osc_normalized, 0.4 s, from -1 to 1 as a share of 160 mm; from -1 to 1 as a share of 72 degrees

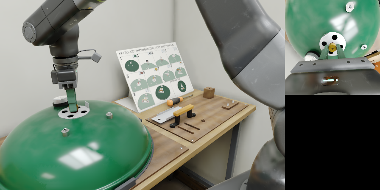R 546 301 154, -1 0 -100, -98 19 1, 26. Camera -78 359 410, 84 -40 -36, -44 -90 -2

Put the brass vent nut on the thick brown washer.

[-0.003, 0.001, -0.002, -0.005, 0.001, -0.615, 0.98]
